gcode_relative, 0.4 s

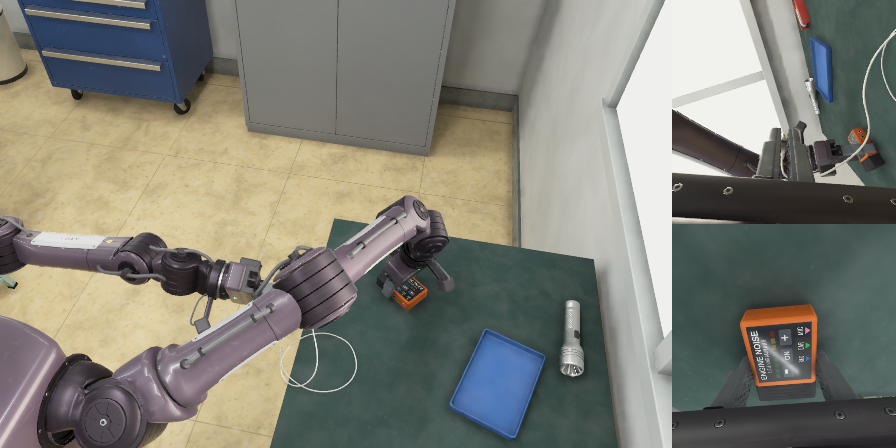R 557 -557 19, 14 17 -98, -79 61 0, 59. L 361 -392 189, 4 -99 -13, 36 13 -92, 6. Camera -195 -558 1011, 66 12 -74, 20 -98 1

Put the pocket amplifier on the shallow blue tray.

T1 G91 G1 X-13.1 Y3.9 Z49.5 A0.2 B1.6 C-2.5 S44.1
T2 G91 G1 X0.0 Y0.0 Z0.0 A0.0 B0.0 C0.0 S0.3
